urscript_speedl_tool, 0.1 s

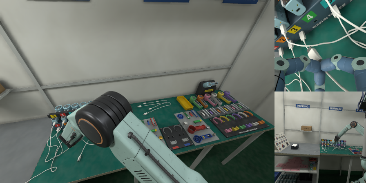R -387 639 410, -35 75 56, 53 65 -54, 0, tips 0 -7 131, 8 4 132, -8 4 132. Base. Camera 731, 0 59 81, 100 0 0

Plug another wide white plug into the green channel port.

speedl(in_tool([0.033, -0.032, 0.153, 0.18, 0.61, 0.72]), a=5)
rq_move(255)
set_thumb([0.000, 0.000, 0.000])
set_index([0.000, 0.000, 0.000])
set_middle([0.000, 0.000, 0.000])
set_base([0.000, 0.000, 0.00])
